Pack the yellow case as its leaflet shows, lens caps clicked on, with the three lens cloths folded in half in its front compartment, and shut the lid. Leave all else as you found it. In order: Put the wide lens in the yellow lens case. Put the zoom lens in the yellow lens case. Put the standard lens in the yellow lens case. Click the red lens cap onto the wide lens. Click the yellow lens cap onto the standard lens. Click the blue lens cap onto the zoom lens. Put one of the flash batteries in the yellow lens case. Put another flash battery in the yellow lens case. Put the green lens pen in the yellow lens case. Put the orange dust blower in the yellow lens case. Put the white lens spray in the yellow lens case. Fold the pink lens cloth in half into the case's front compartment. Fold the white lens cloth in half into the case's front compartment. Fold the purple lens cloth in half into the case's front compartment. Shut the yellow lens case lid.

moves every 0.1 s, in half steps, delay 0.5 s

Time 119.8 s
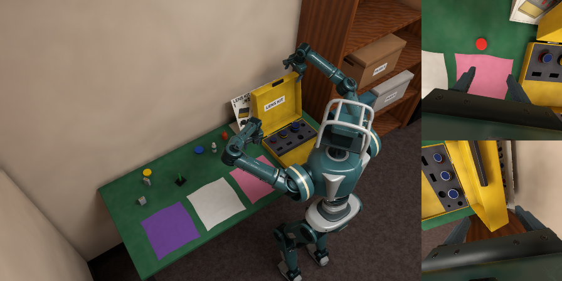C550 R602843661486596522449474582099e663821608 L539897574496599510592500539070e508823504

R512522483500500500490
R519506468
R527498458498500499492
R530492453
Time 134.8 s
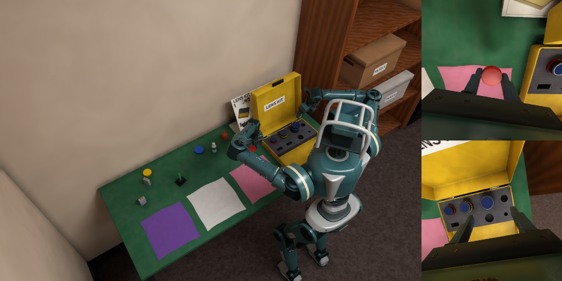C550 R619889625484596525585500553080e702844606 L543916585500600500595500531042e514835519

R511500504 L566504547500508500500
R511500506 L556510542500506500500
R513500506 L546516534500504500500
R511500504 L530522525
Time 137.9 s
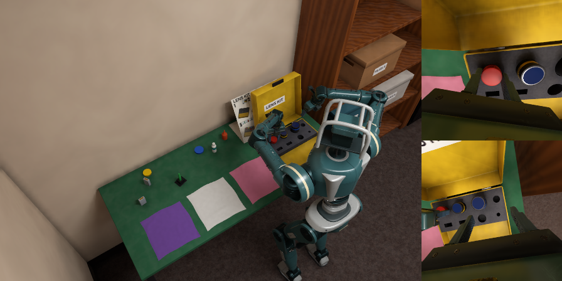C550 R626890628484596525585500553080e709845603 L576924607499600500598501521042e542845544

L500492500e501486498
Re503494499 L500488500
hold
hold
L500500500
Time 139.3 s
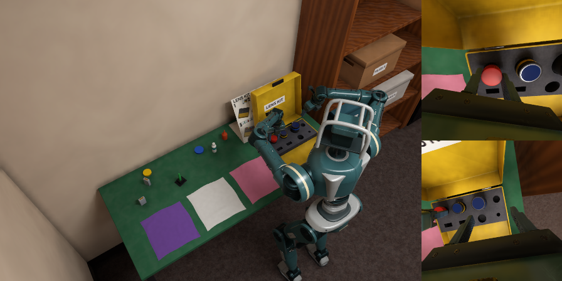C550 R626889628484596525585500553080e709844603 L576922607499600499598501521042e543842544

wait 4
L500500500500500500510
L500500500500500500505
hold
hold
L500500500500500500511
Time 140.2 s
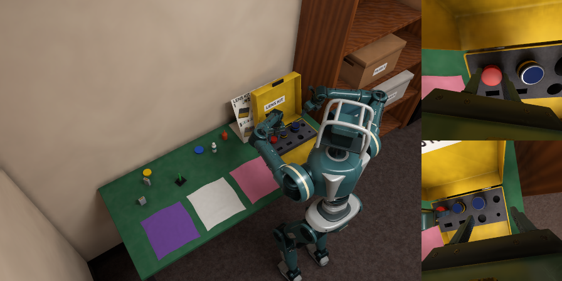C550 R626889628484596525585500553080e709844603 L576924607499600499598501521042e543844544

hold
hold
hold
hold
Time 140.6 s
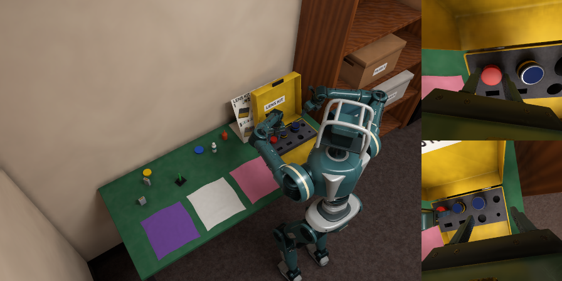C550 R626889628484596525585500553080e709844603 L576924607499600499598501521047e543844544

hold
L500492500
R500502500500502500500 L501482498
R499504497498502499500 L499462497
R497506495496504499500 L494446494502498501503
R498506493497504497500 L480444483504492501500
R498508493497504497500 L466452470506486502503
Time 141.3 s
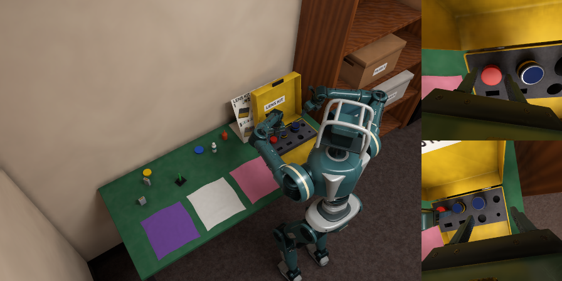C550 R626889628484596525585500553080e709844603 L576924607499600499598501521058e543844544

R496508492496504499500 L451464456508480503500
R496508494496504499500 L442472447509476503504e438456446
R497508495497504497500 L439476444511476506500e442456441
R498508493497506497500 L437476443511476506503e445462437
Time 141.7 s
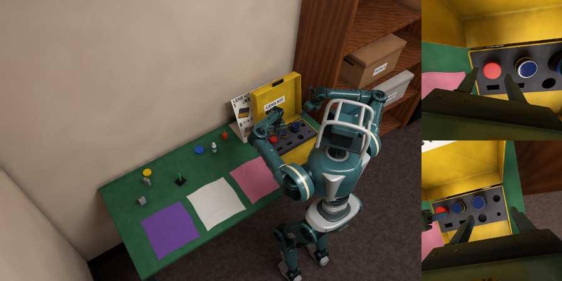C550 R626890628485596524586500552080e708844604 L576916606499600500598501521061e541839543

R498508493496506499500 L439478444509476503500e448470434
R497508495496504499500 L439480444509476503504e453474432
R497508495496504499500 L442480447509476505500
R497506495496504499500 L450482454507478504500
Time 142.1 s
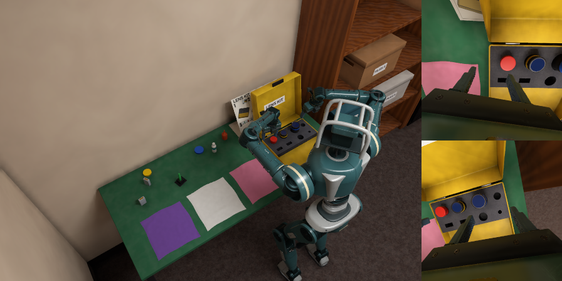C550 R625892626487597522587500549080e706844604 L568908599497600505595501532068e529830533

R499504496 L466488470505486504500
R501502498499500497500 L482494484502494501500
L494498494500498500500
R500500500
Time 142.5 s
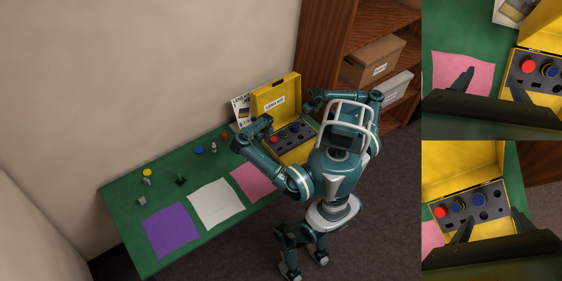C550 R625894625490598520589500546080e705845605 L552903585492599513586500551075e517823519

L500500500
hold
hold
B500501499
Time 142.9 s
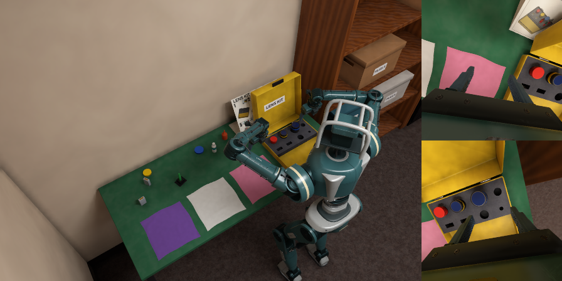C550 R624895624491598518590500544080e704845606 L544900578488598516580500560075e512821509

B499504498
B498507496
B497510494
B497512492
B497515490
B496518489
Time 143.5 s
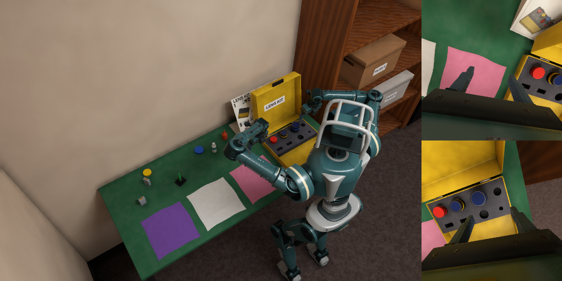C550 R624895624492598518590500544080e704845606 L544900578488598516580500561075e511821509

B495521487
B494522486
B494524484
B494527483
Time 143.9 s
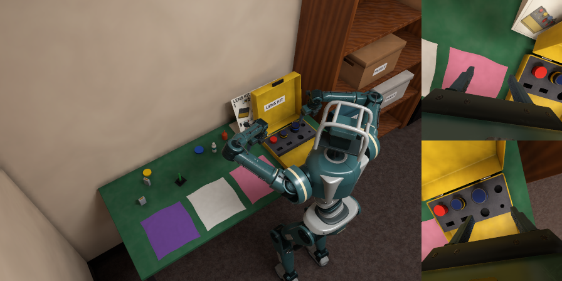C550 R624895621492598518590500543080e703845601 L543900576488598516581500559075e509821508

B493530482
B492531481
B492533479
B492534478
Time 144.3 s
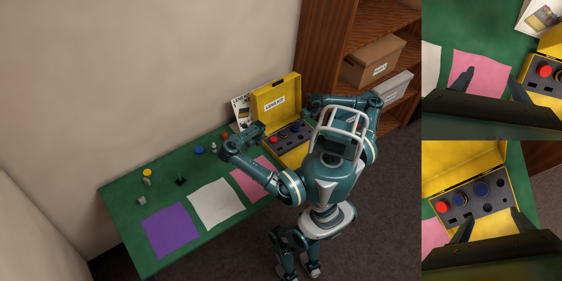C550 R622895615493598518592500539080e701845592 L539900573489598517583500556075e503821507

B492535477
B492536477
B491538476
B491539476
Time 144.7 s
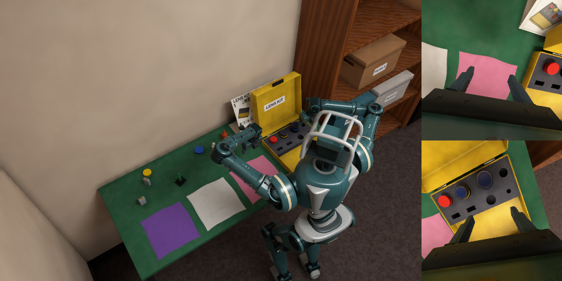C550 R620895606494598519594500534080e697845579 L535900569490598517586500551075e495821504

B491540476
B491540475
B491539475
B491539475
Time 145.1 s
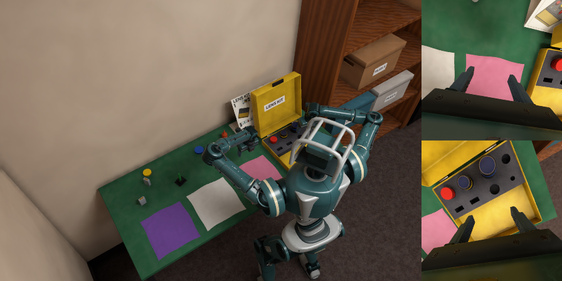C550 R616895596495598519596500528080e691845563 L529900565491598518589500545075e485821503

B491540475
B491540475
B491539476
B491538476
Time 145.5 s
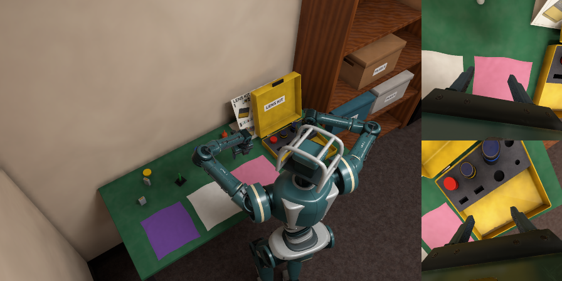C550 R611895584496598520598500520080e683845547 L522900560492598519592500539075e473821501

B492536477
B492535478
B492534479
B492533479
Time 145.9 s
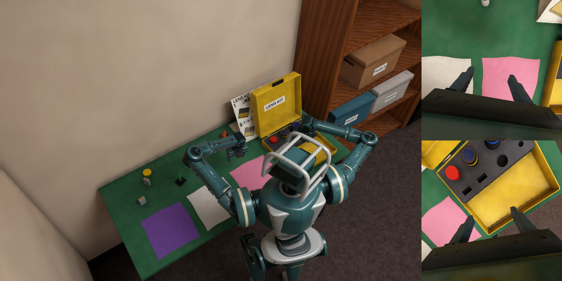C550 R605895573498598520599500513080e674845530 L514900556494598519595500531075e461821501

B493531480
B493529481
B493527483
B494525485
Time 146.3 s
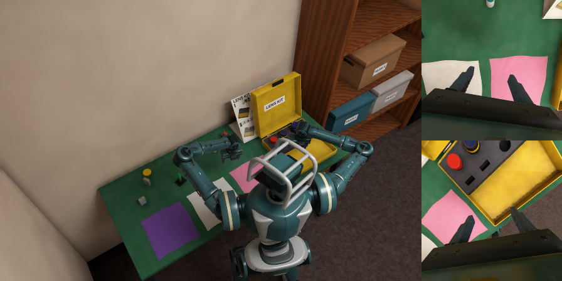C550 R599895563499598520600500506080e665845515 L507900552495598519597500525075e450821502

B495523486
B495520487
B496518489
B496515491
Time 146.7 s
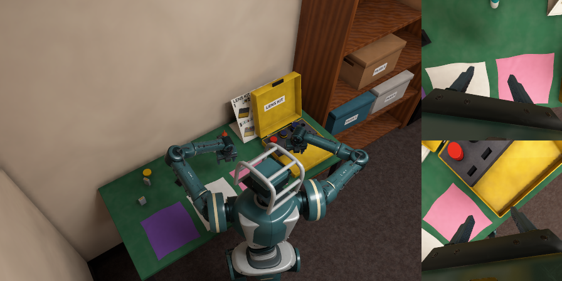C550 R594895555500598520600500500080e656845503 L501900550497598520598500519075e441821503

B497512492
B498509494
B498507496
B499504497
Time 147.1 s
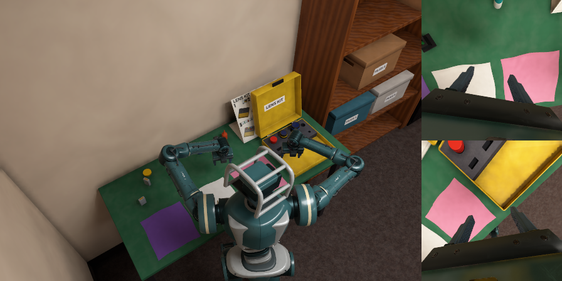C550 R589895550501598520600500495080e649845495 L496900548497598520599500514075e434821504

hold
hold
hold
hold
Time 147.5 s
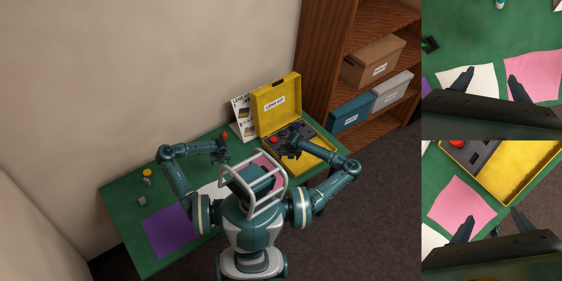C550 R586894547502598520600499493080e645845491 L494900547498598520599500512075e431821505

L492500499500498500500
L481500500500496500500
L456498498500492500500
L434498497500488500500
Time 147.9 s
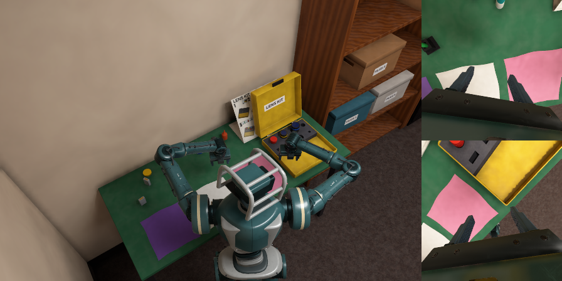C550 R586895546502598520600500492080e645845490 L493900547498598520599500511075e430821505

L417500498500484500500
L410498498500482500500e444504454
L408498497500480500500e447504451
L408498497500482500500e449508449
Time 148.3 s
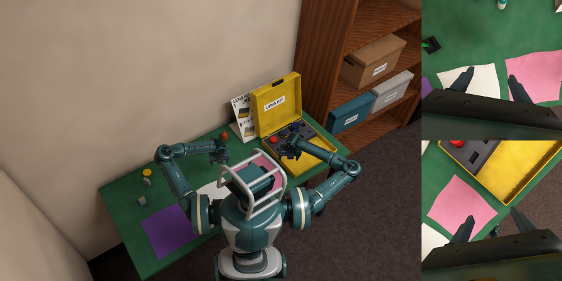C550 R586895546502598520600500492080e645845490 L492900547498598520599500512075e429821504

L406498498498482499500e451516450
L406498498498482499500e451532450
L406500496499480502500
L406500496499480502500
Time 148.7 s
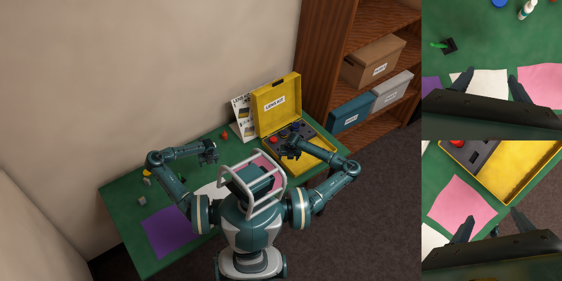C550 R586895546502598520600500492080e645845490 L474899547495598520597500524075e417822496

L407500501500484500500
L406504503500490500500
L410508506500494500500
L410512510
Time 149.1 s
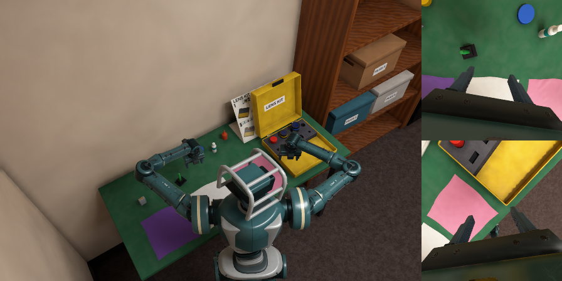C550 R586895546502598520600500492080e645845490 L454899547494598519593499537075e406826485

L410512512
L408512510499500502497
L410514510
L412514511
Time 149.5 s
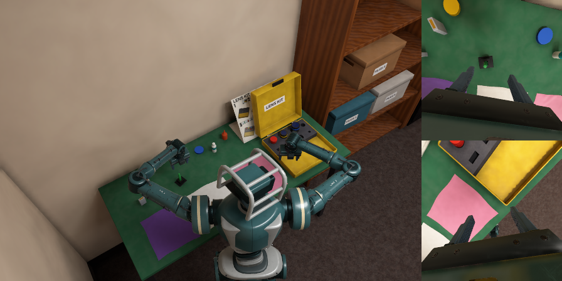C550 R586895546502598520600500492080e645845490 L436899547491598518588499547075e399831474

L417512510
L425508509
L449506506
L473504504
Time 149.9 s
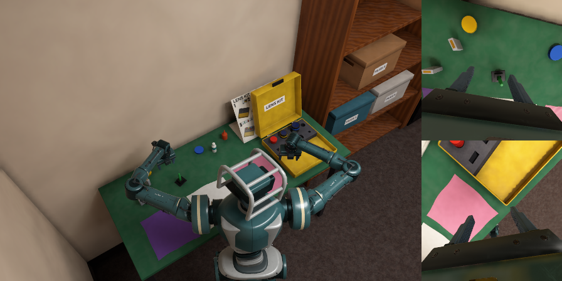C550 R586895546502598520600500492080e645845490 L416901549491598517587499549075e396836469

L491502501
L497500501
hold
hold
